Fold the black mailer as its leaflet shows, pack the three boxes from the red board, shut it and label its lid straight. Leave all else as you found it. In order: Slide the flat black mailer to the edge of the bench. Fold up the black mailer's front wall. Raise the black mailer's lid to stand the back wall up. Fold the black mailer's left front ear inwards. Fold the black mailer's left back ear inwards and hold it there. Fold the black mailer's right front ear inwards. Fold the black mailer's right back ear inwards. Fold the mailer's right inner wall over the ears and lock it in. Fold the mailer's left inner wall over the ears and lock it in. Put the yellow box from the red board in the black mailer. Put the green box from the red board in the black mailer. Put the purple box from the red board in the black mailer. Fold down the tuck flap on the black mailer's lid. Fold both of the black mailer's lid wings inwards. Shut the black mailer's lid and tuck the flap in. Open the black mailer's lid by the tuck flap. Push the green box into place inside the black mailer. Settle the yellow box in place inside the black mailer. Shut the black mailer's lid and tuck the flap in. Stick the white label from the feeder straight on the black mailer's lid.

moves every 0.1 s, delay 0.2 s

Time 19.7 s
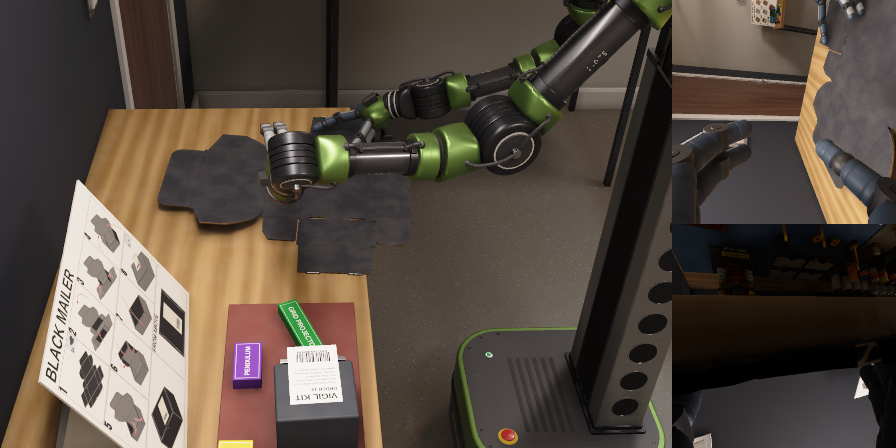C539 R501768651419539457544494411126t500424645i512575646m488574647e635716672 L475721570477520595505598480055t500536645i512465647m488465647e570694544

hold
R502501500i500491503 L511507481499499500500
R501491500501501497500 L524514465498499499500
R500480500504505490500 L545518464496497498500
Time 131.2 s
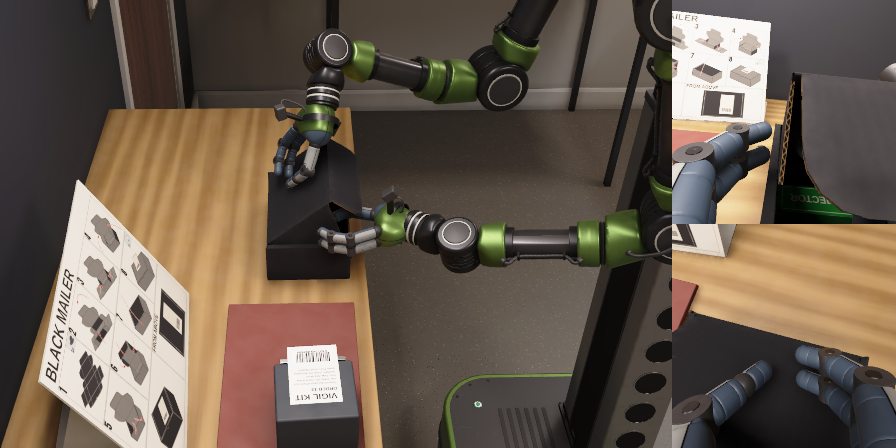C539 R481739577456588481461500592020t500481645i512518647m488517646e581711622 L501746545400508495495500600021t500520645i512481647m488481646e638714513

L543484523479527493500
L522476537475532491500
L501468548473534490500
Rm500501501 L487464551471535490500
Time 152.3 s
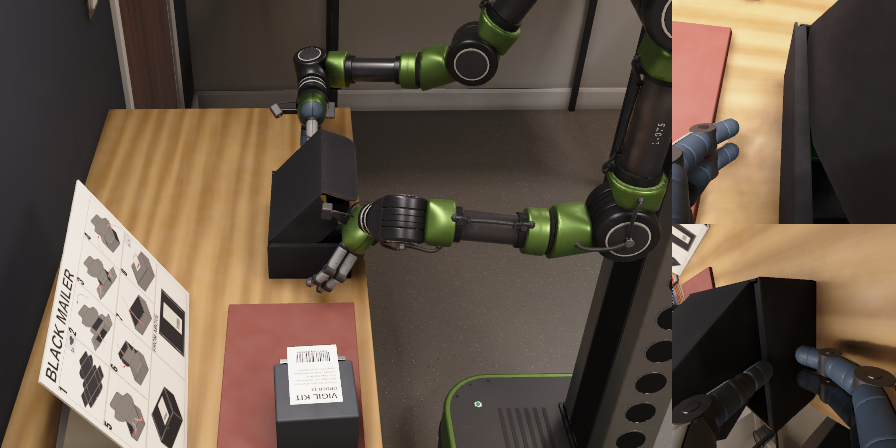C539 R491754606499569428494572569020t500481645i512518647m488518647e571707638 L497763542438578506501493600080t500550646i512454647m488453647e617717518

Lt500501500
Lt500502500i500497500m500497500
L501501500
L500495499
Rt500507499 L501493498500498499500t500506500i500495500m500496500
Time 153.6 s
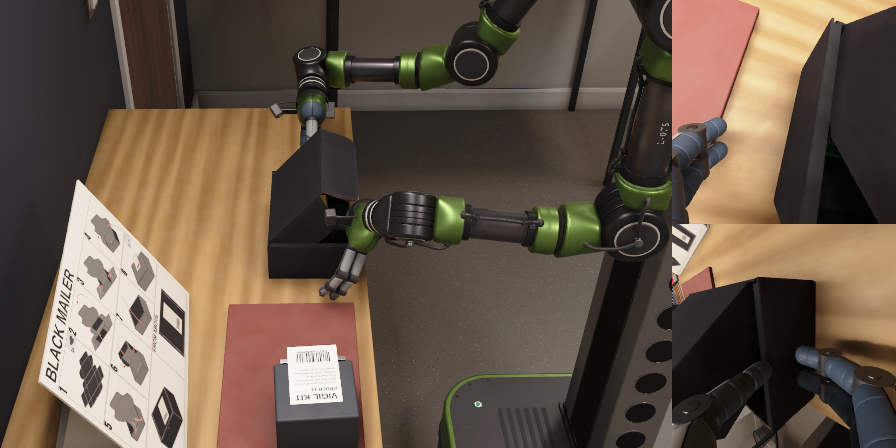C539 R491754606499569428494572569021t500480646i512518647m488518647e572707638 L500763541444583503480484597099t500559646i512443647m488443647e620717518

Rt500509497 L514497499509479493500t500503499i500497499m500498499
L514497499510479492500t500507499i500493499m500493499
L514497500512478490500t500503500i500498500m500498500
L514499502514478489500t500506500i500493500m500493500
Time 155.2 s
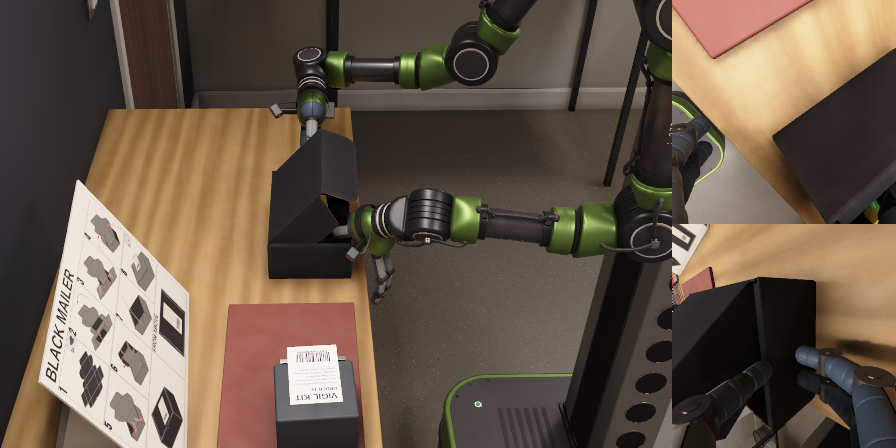C539 R491754606499569428494572569020t500481645i512518647m488518647e571707638 L511770546468593516422465552125t500572645i512430647m488430647e627716517

L500503500499500499500t500499501
L500504500
L500504501t500498501
L500503503
L500503504t500497501
L500503506t500497501
Rt500508498 L500503507
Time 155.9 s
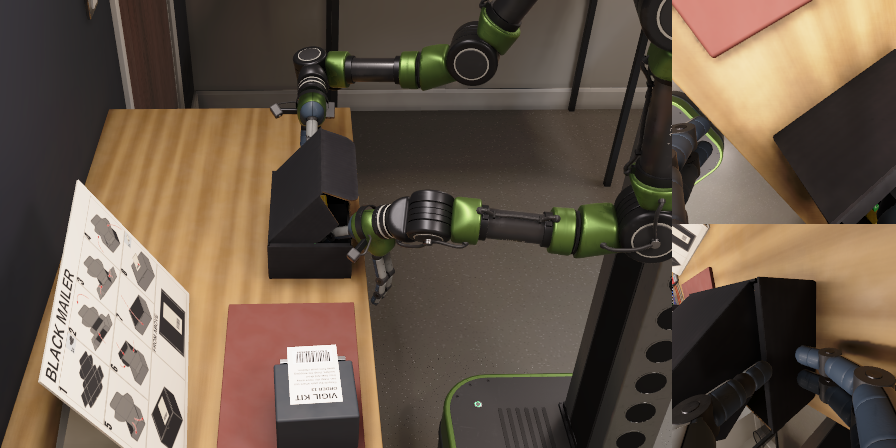C539 R491754606499569428494572569020t500481645i512518647m488518647e571707638 L511770546468593516422464552126t500572645i512430647m488430647e627716517

L501503508t500497501
L501503507
L501503505
hold
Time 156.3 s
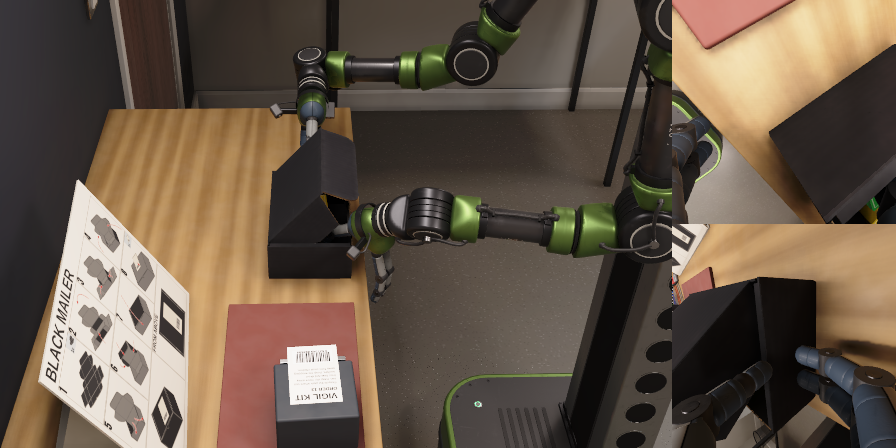C539 R491754606499569428494572569020t500481645i512518647m488518647e571707638 L510770548467593516422464551125t500572645i512430647m488430647e627716516

hold
L501503502t500496502
Rt500508499
hold
hold
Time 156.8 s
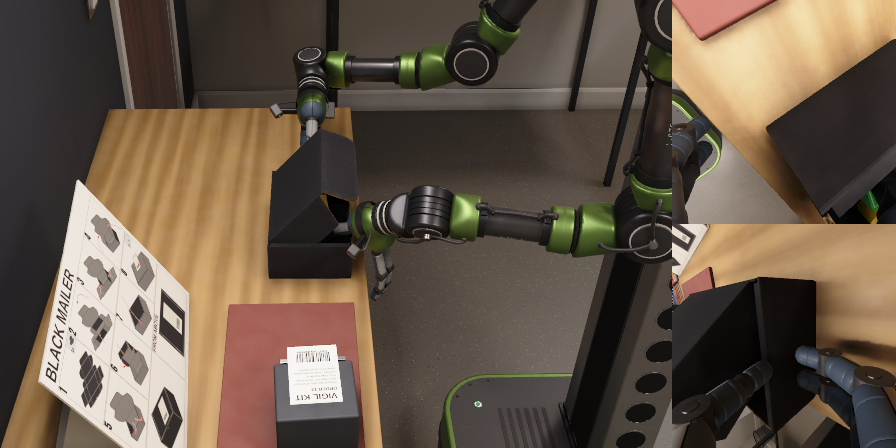C539 R491754606499569428494572569020t500481645i512518647m488518647e571707638 L510770549467593516422464551125t500572646i512430647m488430647e627716516

Rt500508498 L503498501501500499500t500495500i500504500m500504500
L505491499502500501500t500488500i500512500m500512500
L507481494498504503500i500512500m500512500
R501503499 L508473487493509507500t500488500i500511500m500511500
R501495500 L510467483487515513500t500489500i500511500m500511500
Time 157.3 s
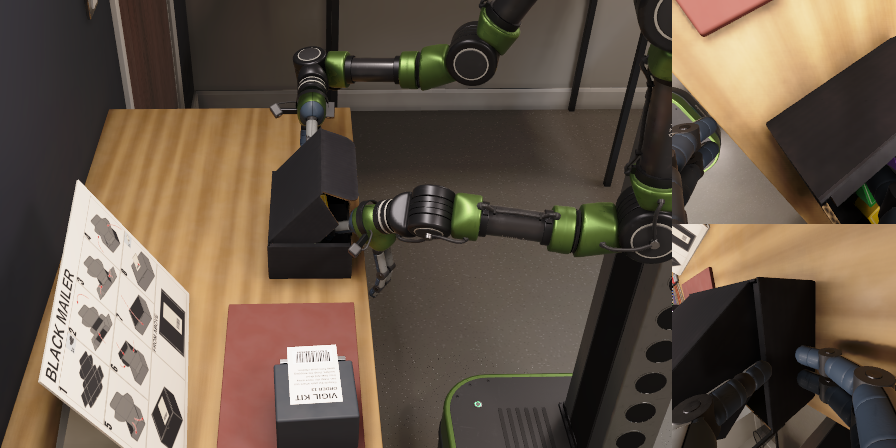C539 R491754606499569428494572569021t500480646i512518647m488518647e571707638 L511769549467593517422463550109t500564646i512438647m488438647e628716516

R499483503503499500500t500509497 L513468483483520519500t500496500i500501500m500500499
R497467509508498506500 L517468486480525523500t500493500i500506500m500506500
R495453514515497513500t500502499 L520469490477529525500t500483500i500514500m500514500
R490445512520496519500t500495501 L523471496475532526500t500496500i500504500m500505500
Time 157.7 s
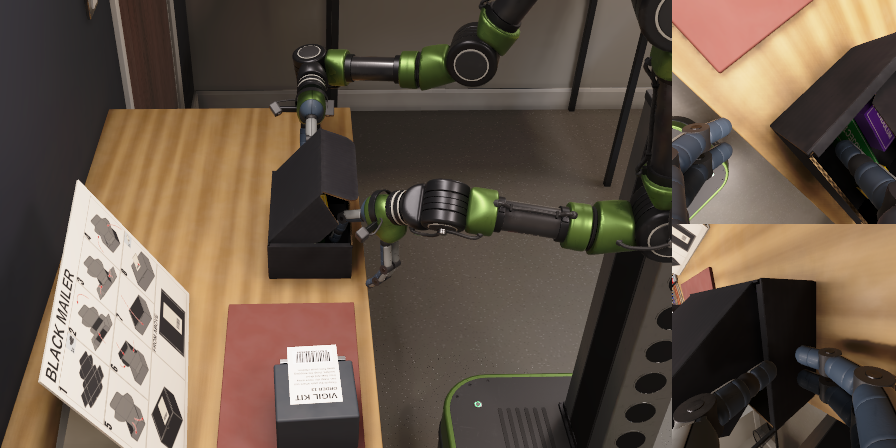C539 R490752606499570429494571570014t500487644i512518647m488518647e572707638 L513760544457589512436460566090t500554646i512447647m488447647e634715516

R484443504522496521500t500493502 L524475503473534528500t500494500i500505500m500506500
R477446489523496522500 L523479512472535529500t500505500i500497500m500496500
R475452476523495523500t500497501 L520482520472536530500
R481462461524495523500 L516484529472537531500
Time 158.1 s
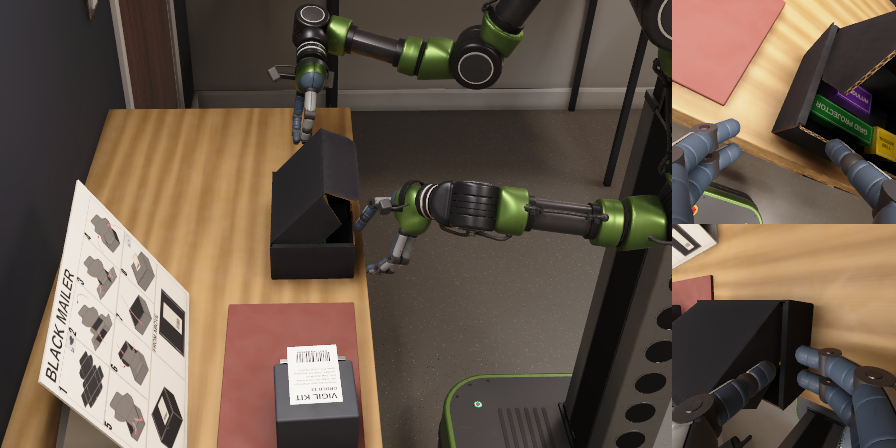C539 R487737610489582444481553582018t500483645i512518647m488518647e574708637 L520751543437577509473467590072t500545646i512455647m488456647e645712516

R490471450524495523500t500499500 L512485535473537531500
R502481442523496523500 L509487539473537530500
R511490438522496522500 L507488540474535529500
R518502440517497517500 L504490539476534528500
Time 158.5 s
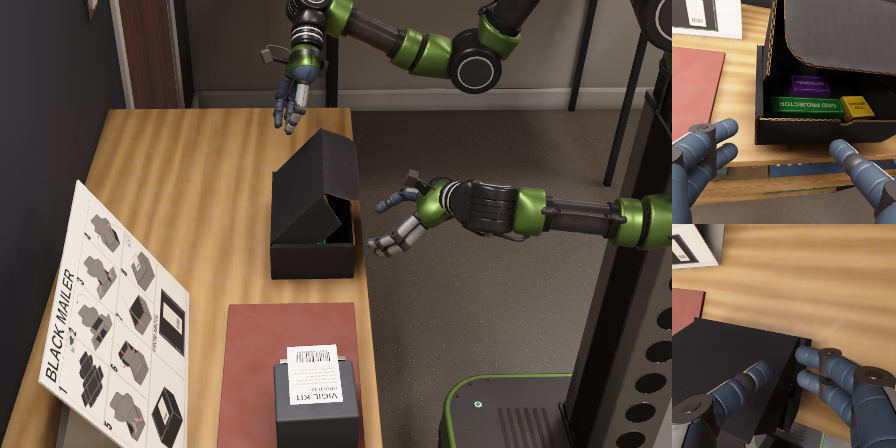C539 R480726600471590466467524591020t500481645i512518647m488518647e571708632 L524746551419556517516493598079t500549646i512453647m488452647e652710514

R521510446511498511500 L501489537478531526500
R517512462 L496477536481527522500
R511509478 L492464535484521517500
L493466527489514511500
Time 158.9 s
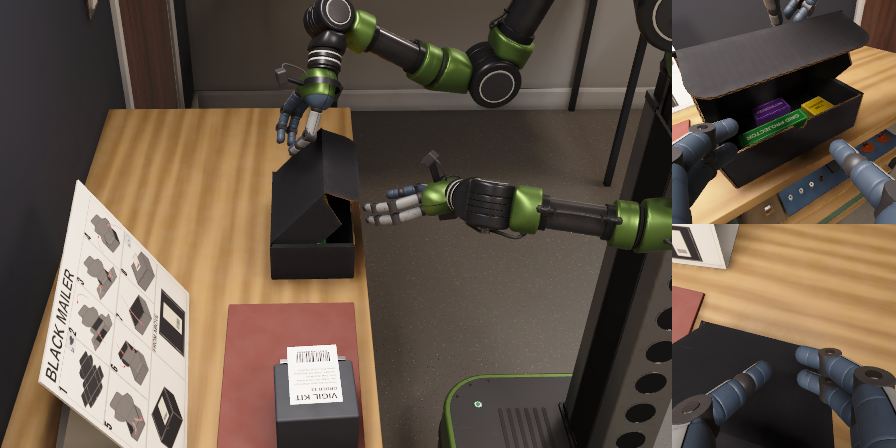C539 R483726582457589482462501593020t500481645i512518647m488518647e578710623 L525742563414538535546525585079t500549646i512453647m488452647e650710512

L496477516
hold
L501495502
hold
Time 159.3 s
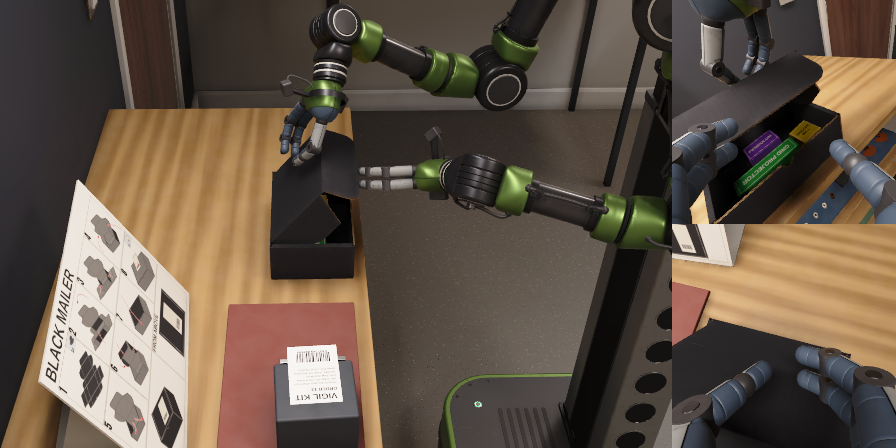C539 R485728578457588482462500593020t500481645i512518647m488518647e580711622 L523733571416532544554540574079t500549646i512453647m488452647e645712510

hold
hold
hold
L508512509490500500500t500509500i500490500m500491500
L516524518480500500500t500511500i500488500m500489500
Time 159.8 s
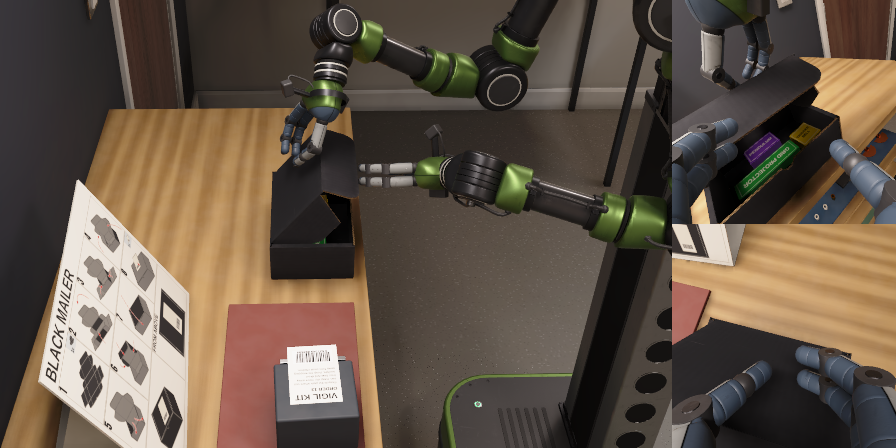C539 R485728578457588482462500593020t500481645i512518647m488518647e581711622 L523732571416531544554541574079t500549646i512453647m488452647e644712510

L521534525471499500500t500509499m500489499
L519536527466499500500m500495499
L511534528464500500500m500498500
L501531528462500499500t500501500
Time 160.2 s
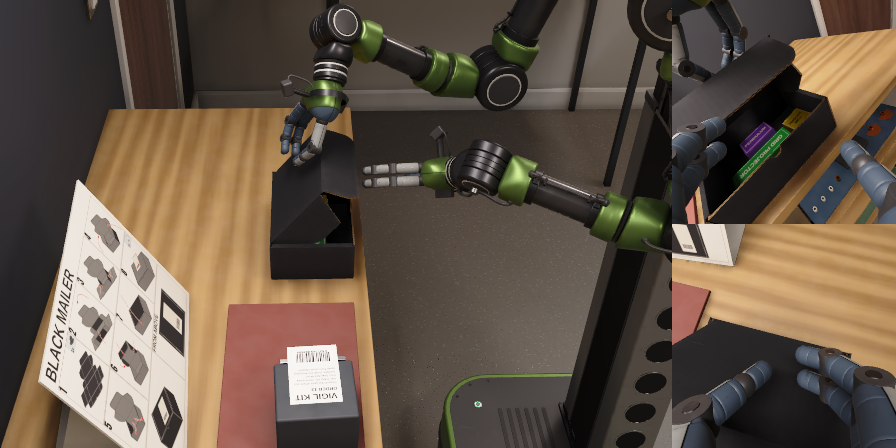C539 R485728578457588482462500593020t500481645i512518647m488518647e580711622 L528740575416539537554554565100t500559646i512442647m488442647e643712506

L493529527462501497500
L486525526462501494500
L481521524463502490500
L476517522466502486500
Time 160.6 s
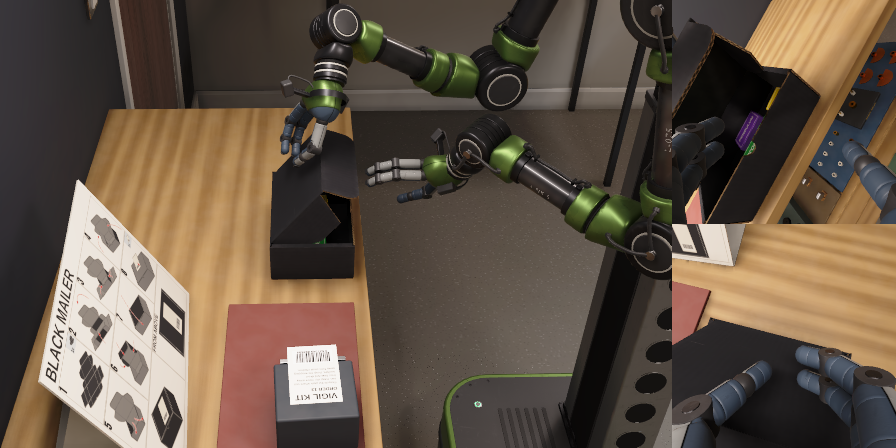C539 R485728578457588482462500593020t500481645i512518647m488518647e580711622 L528750583416550521554575539103t500560645i512441647m488440647e631715505

L470515518472503479500
L464514513479503473500
L460520507487503470500
L461525502494502471500
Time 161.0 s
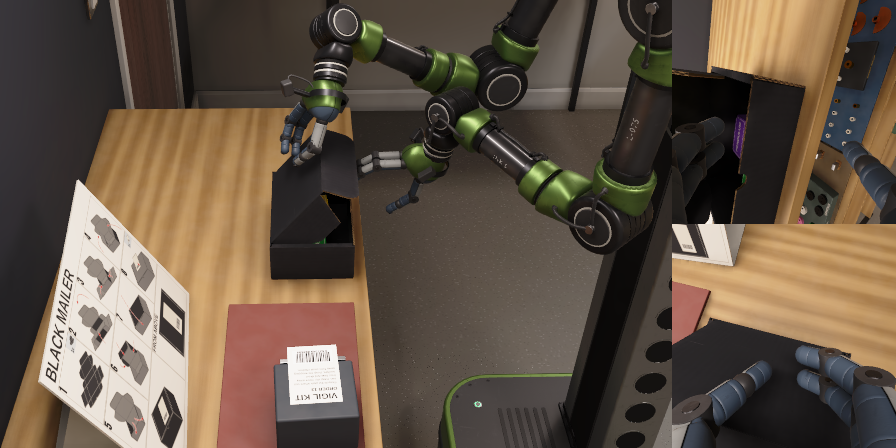C539 R485728579457588482462500593020t500481645i512518647m488518647e581711622 L521757590424565503565575511103t500560645i512441647m488440647e613717521

L470525500499501477500
L481520498501500485500
L492512498501500492500
hold
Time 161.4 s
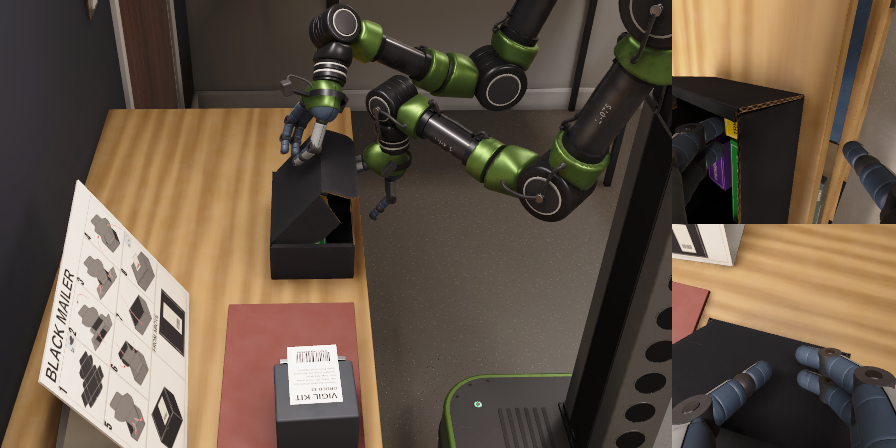C539 R485728579457588482462500593020t500481645i512518647m488518647e581711622 L510764591445584497583555503103t500560645i512441647m488440647e595712536

hold
hold
hold
L500500500
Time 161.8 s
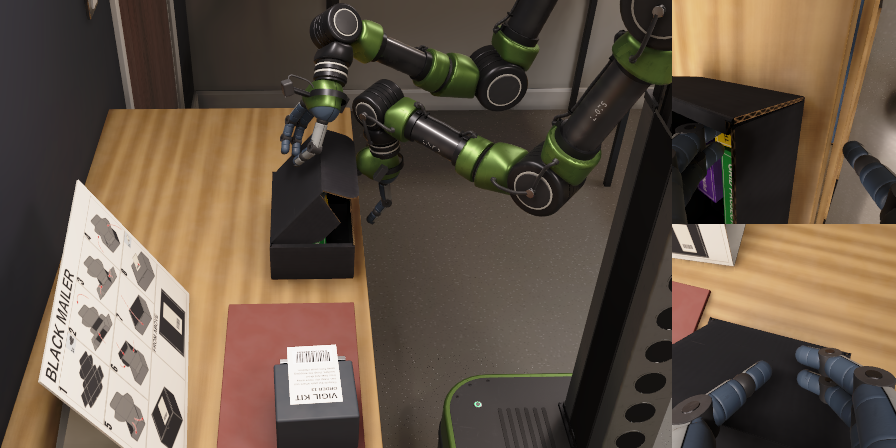C539 R485728579457588482462500593020t500481645i512518647m488518647e581711622 L509767591449586498586551504103t500560645i512441647m488440647e590711538

hold
hold
R502499499
R502499498
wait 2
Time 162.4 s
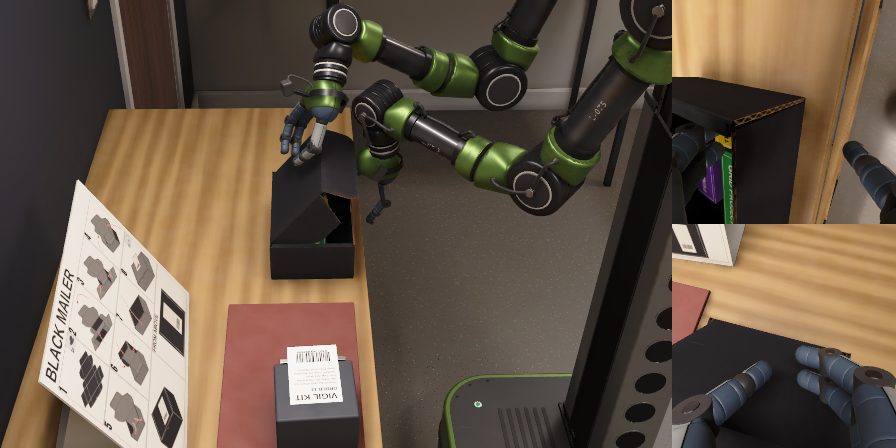C539 R485728579457588482462500593020t500481645i512518647m488518647e581711622 L509767591449586498586551504103t500560645i512441647m488440647e590711538

hold
hold
L501503500
L501507500
L501509500
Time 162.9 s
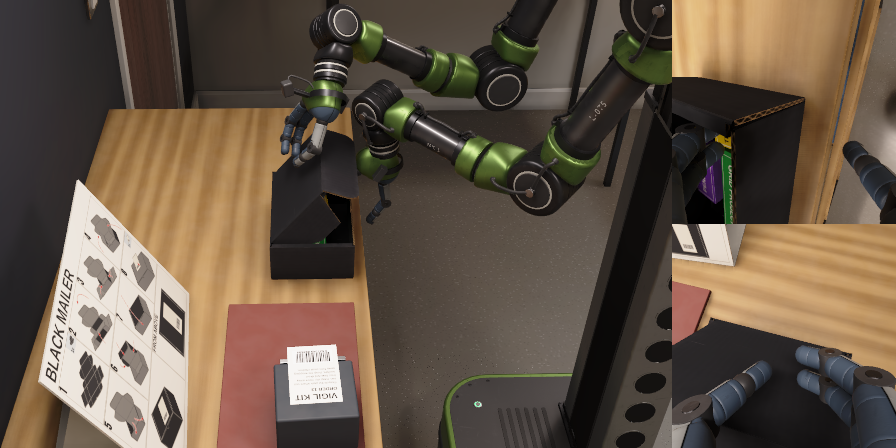C539 R485728578457588482462500593020t500481645i512518647m488518647e581711621 L509767591449586498586551504103t500560645i512441647m488440647e590711538

L501509499
L501506498
L502504496
L502502495
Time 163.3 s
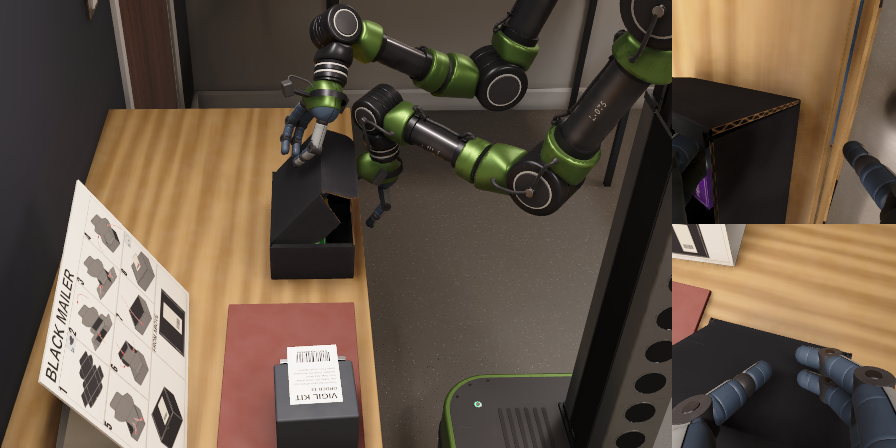C539 R485728578457588482462500593020t500481645i512518647m488518647e581711621 L509770591449586498586551504103t500560645i512441647m488440647e590711538

L502501494
L501500495m500501500
L501499496i500501500
L501496497i500502500m500502500
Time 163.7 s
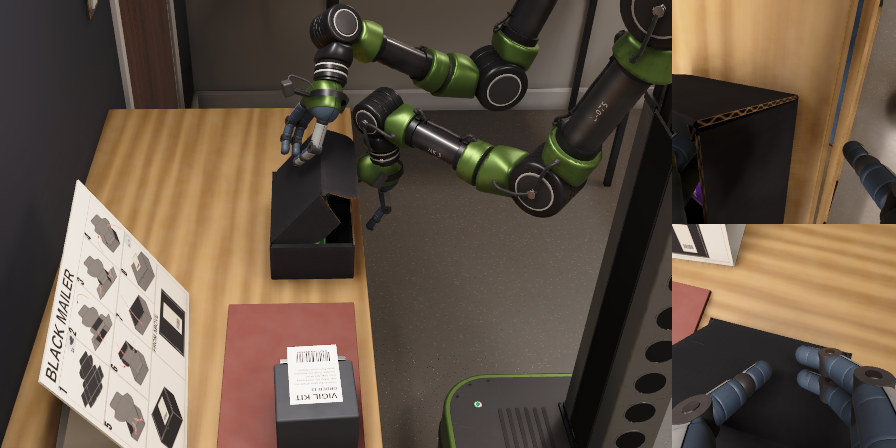C539 R485728578457588482462500593020t500481645i512518647m488518647e581711621 L509770590449586498586551503104t500560645i512440647m488440647e591711538

L501493498
L501490499
L501488500
hold
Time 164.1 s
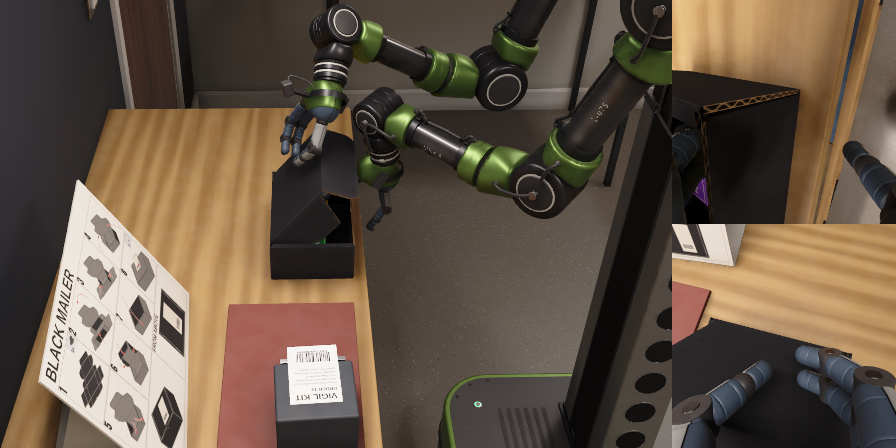C539 R485728578457588482462500593020t500481645i512518647m488518647e581711621 L509769589449586498586551503102t500560645i512441647m488441646e591711537

Li500499500
hold
L500498500
hold
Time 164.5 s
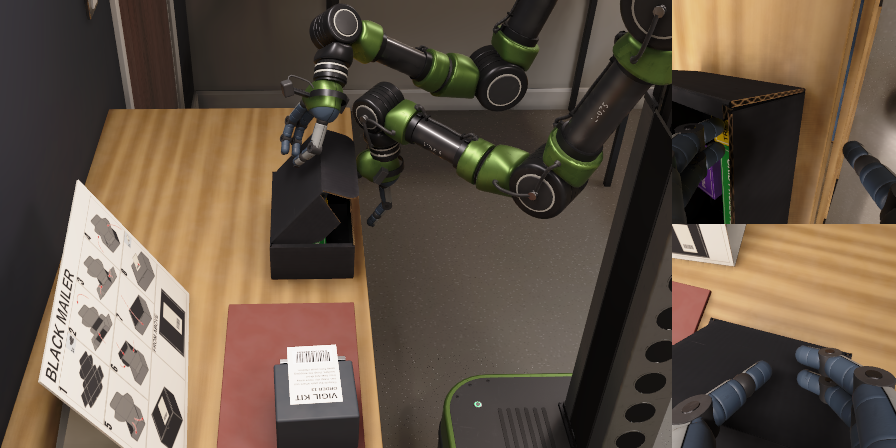C539 R485728578457588482462500593020t500481645i512518647m488518647e581711621 L509767589449586498586551504102t500560645i512441647m488441646e591711537

hold
hold
hold
L502499500
L502499499
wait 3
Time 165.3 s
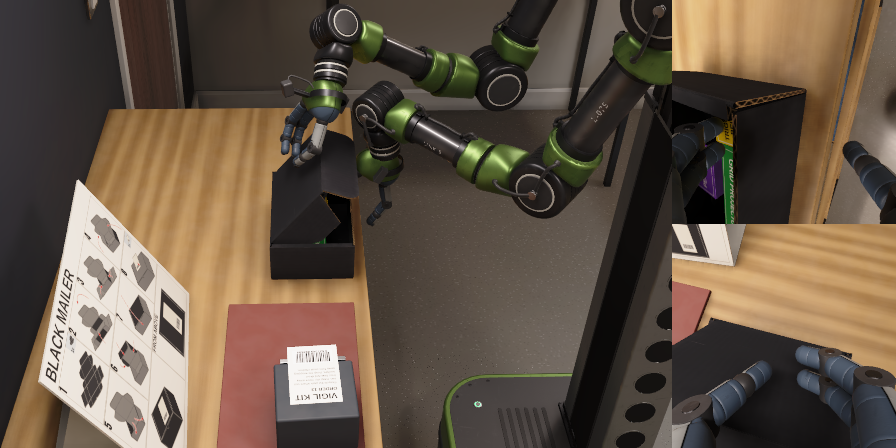C539 R485728578457588482462500593020t500481645i512518647m488518647e581711621 L509767589449586498586551504102t500560645i512441647m488441646e591711537

L508487501500500505500
L516477502499500510500
L527471501499500517500
L535472499500499523500
L539479496504499527500
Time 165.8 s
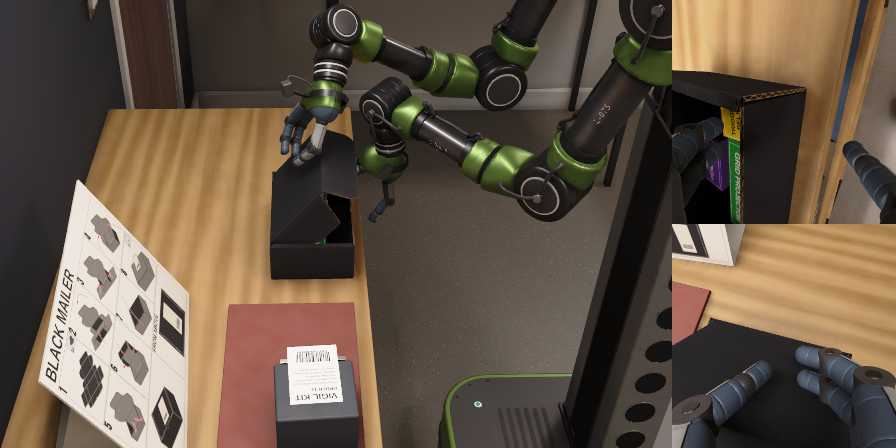C539 R485728578457588482462500593020t500481645i512518647m488518647e581711621 L511763590445583498583555503102t500560645i512441647m488441647e593712536

L539484494510498527500t500496500i500504500m500504500
L536487489519497524500t500489500i500511500m500511500
L532486485527497519500t500492501i500506501m500506501
L528482481534497514500t500498500i500502500m500502500
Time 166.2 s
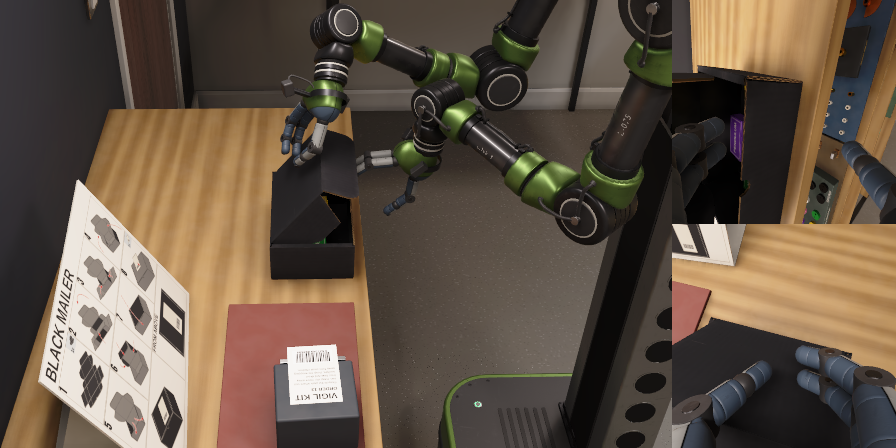C539 R485728578457588482462500593020t500481645i512518647m488518647e581711621 L523756588423564502564576511094t500556645i512445647m488446647e613717522

L524479480537498511500t500497500i500502500m500502500
R505501499 L519474478539498508500t500486500i500511500m500511500
R509503499500499501500 L514471477539498505500t500498500i500502500m500502500
R512506499 L503467475537499503500t500493500i500506500m500506500
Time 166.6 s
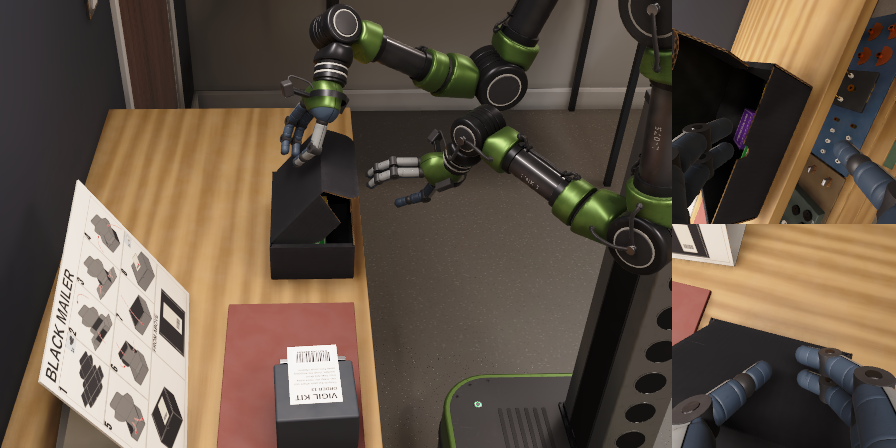C539 R485728578457588482462500593020t500481645i512518647m488518647e581711621 L530751584417552519555575536084t500551646i512449647m488450647e626716508

R512507500 L491465473535499502500t500505500i500498500m500498500
R512508500 L480463472533499502500m500498500
R511508501 L475464472530499502500
R510508501 L478475479522500502500
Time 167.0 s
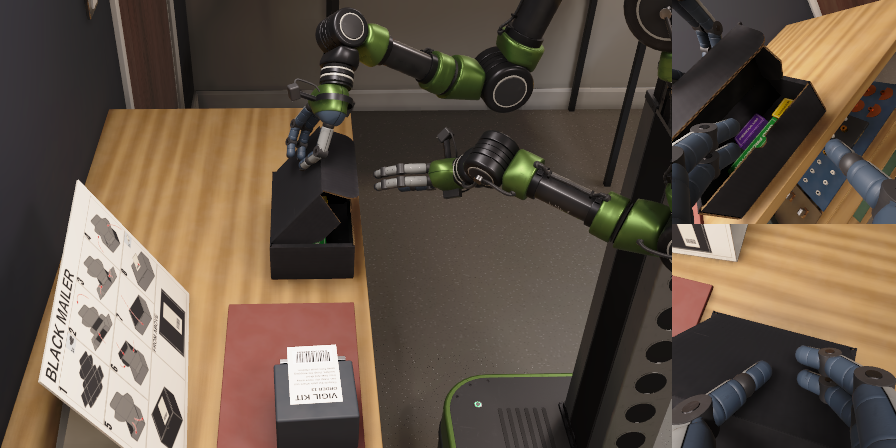C539 R488729577456588482461500592020t500481645i512518647m488518647e583712622 L530742576416541536554556562075t500546646i512454647m488454647e641712502

R509507501 L483489487
R508506501 L488504494506500501500
R507505501 L490513498
R505504501 L491518499
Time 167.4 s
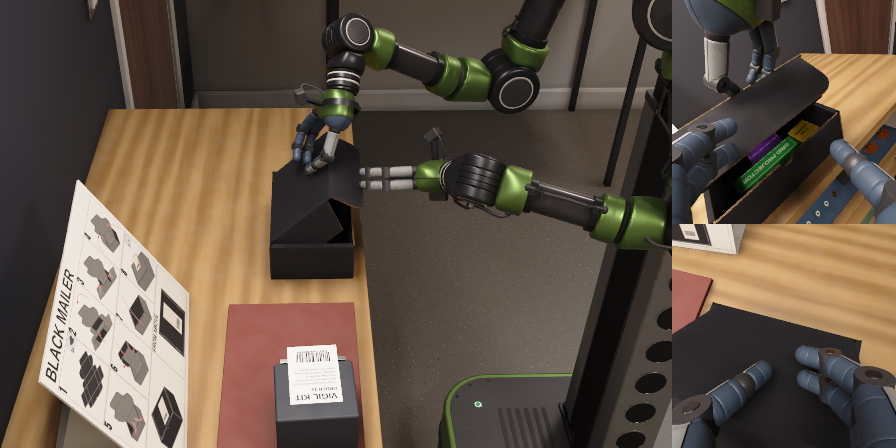C539 R491732578456588482461500592020t500481645i512518647m488518647e587713622 L523735571416532544554541574080t500549646i512452647m488453647e644712510

R505504501 L492520499
R505504501 L492521500
R506505501m500499500 L492520500
R507506501 L491520499
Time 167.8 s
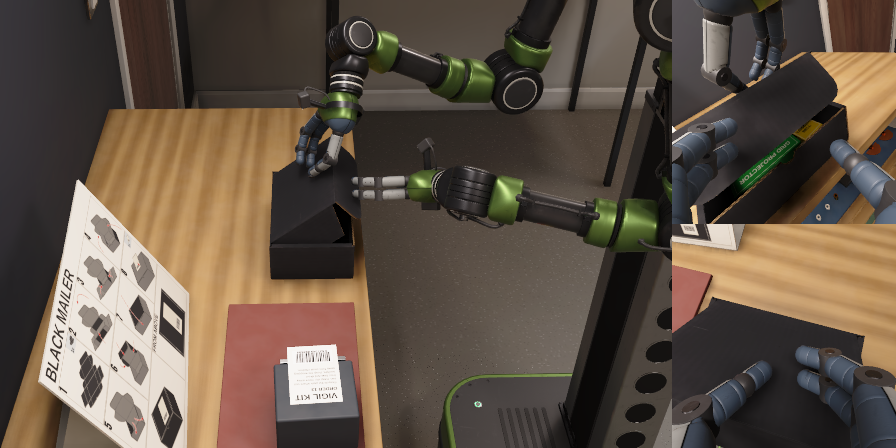C539 R492733578456588482461500592020t500481645i512518647m488518647e588714623 L520740570416531544553540574080t500549646i512452647m488453647e642713511

R508508501 L491518499m500499500
R508509501
R508510501 L497507500m500498500
R509512501 L505502499
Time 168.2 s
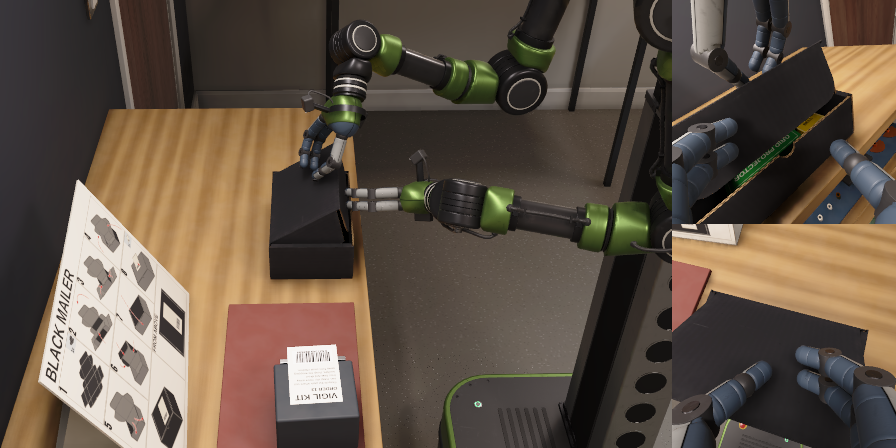C539 R494735578456588482461500592020t500481645i512518647m488518647e590714623 L517746570416531544553540574080t500549646i512452647m488453647e639714512

R509513501 L514499497
R509514501 L526493489m500497499
R508515500 L534487483
R508516500 L530487484m500499500
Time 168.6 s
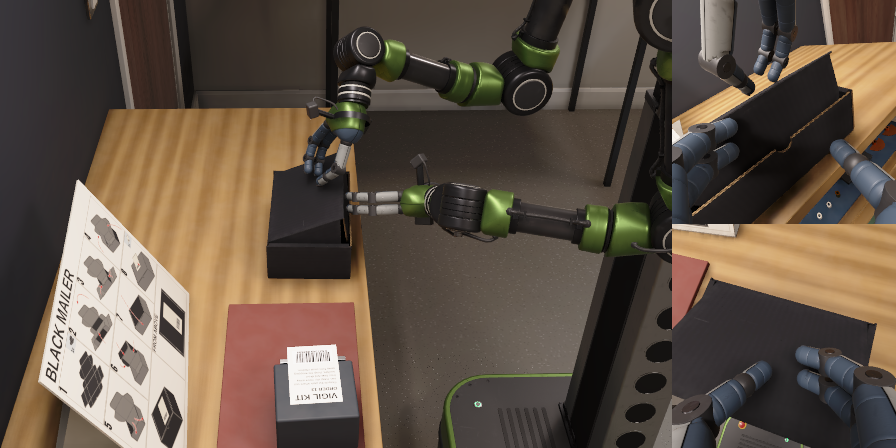C539 R496739578456588482461500592020t500481645i512518647m488518647e593715624 L519747569416531544553540574080t500549646i512452647m488453647e639714512

R507515500 Lm500501500
R505511500
hold
hold
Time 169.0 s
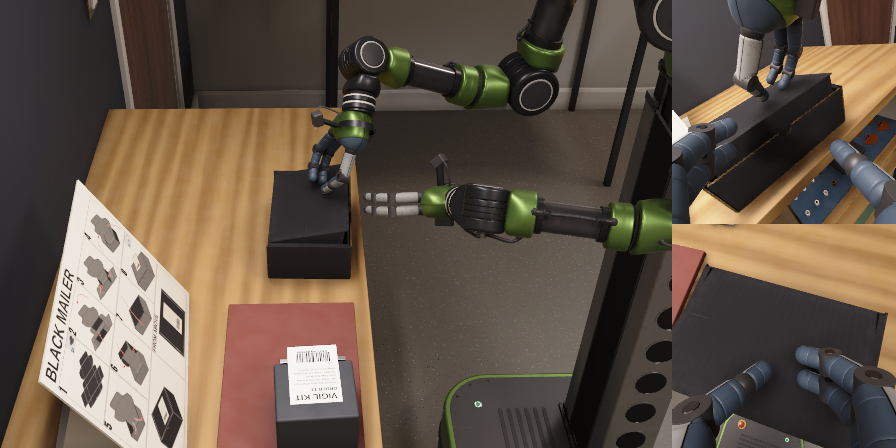C539 R498743578456588482461500592020t500481645i512518647m488518647e596715624 L527744565416531544553540574081t500549646i512452647m488451646e648711512

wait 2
R501500500
R501501500
R502505501
R503509501
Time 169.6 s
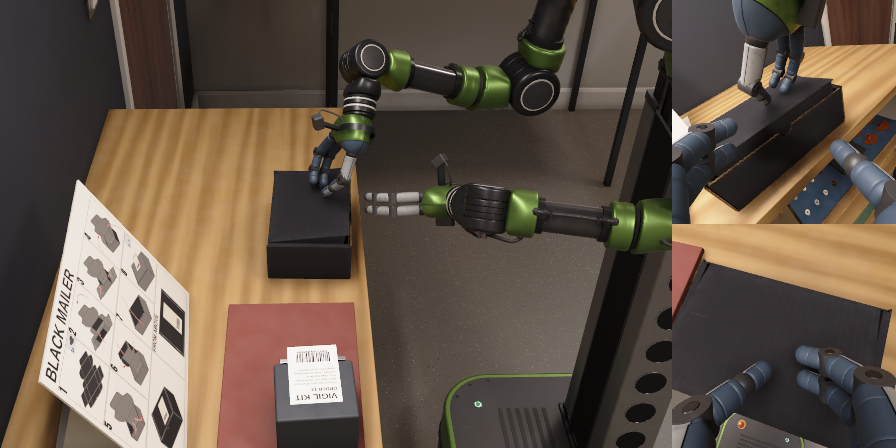C539 R498744578456588482461500592020t500481645i512518647m488518647e597716625 L527743565416531544553540574080t500549646i512452647m488452646e649711512

R503513501
R503514500
R502512500
R502508500
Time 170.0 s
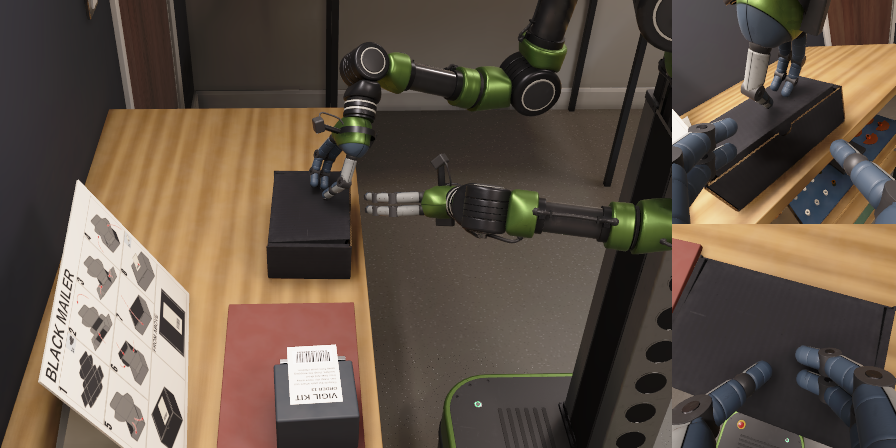C539 R498746578456588482461500592020t500481645i512518647m488518647e598716625 L527744565416531544553540574080t500549646i512452647m488452646e649711512

R501505500
R501503500500500499500
R501495500m500501501
R500484500499501497500
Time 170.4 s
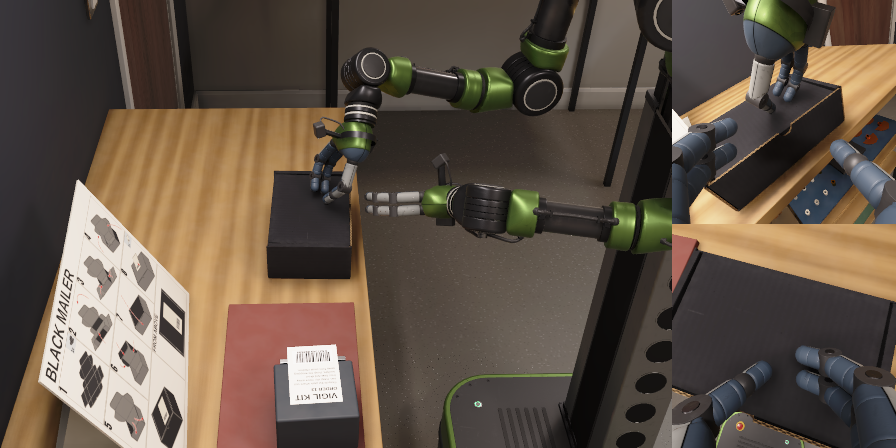C539 R498749578456588482461500592019t500481645i512518647m488517646e598716625 L527743565416531544553540574080t500549646i512452647m488452646e649711512

R494467504496505490500
R485451510492509481500
R474450522489513473500
R465456533487515469500
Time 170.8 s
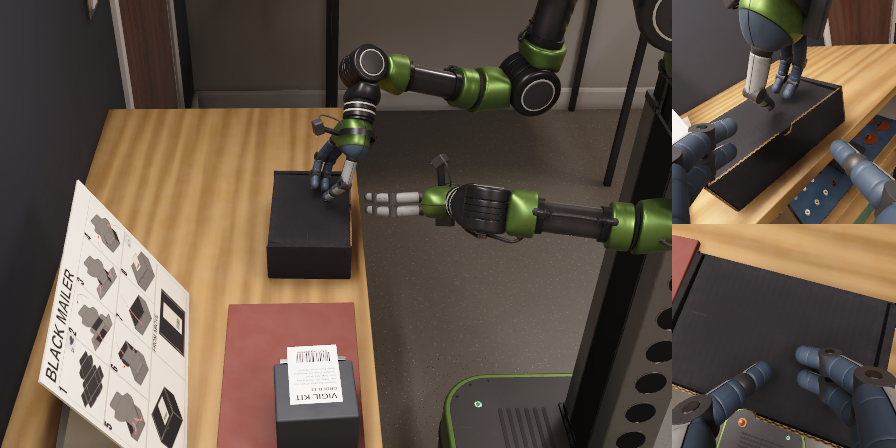C539 R498746578458589481462502593020t500481645i512518647m488518647e597716625 L527744565416531544553540574080t500549646i512452647m488452646e649711512

R458466542486515467500
R457472546487515469500
R468480536490511477500
hold
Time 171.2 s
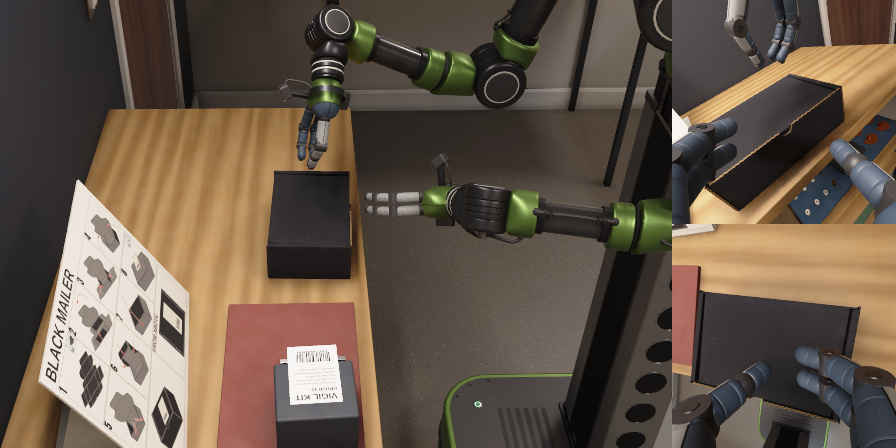C539 R490732586482595473479523595020t500481645i512518647m488518647e578710625 L527743565416531544553540574080t500549646i512452647m488452646e649711512

R494494510
hold
hold
hold
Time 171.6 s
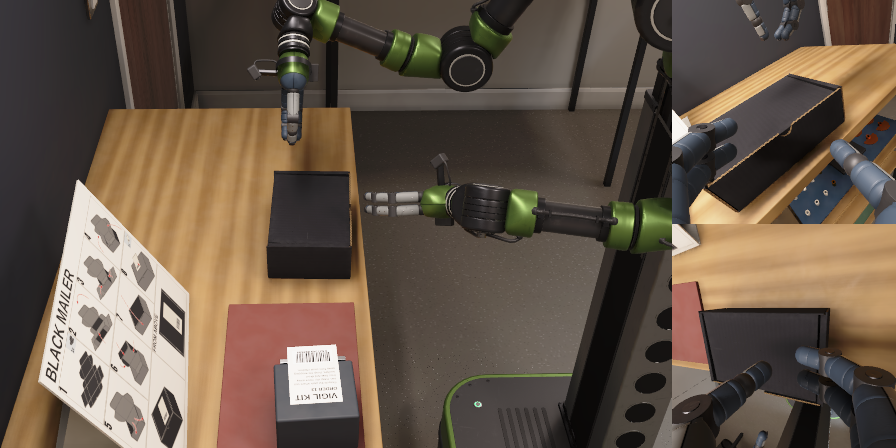C539 R482728595498594465494535594020t500481645i512518647m488518647e566705629 L526744565416531544553540574080t500549646i512452647m488452646e649711512

hold
hold
R501500500
R501500500 L501500500
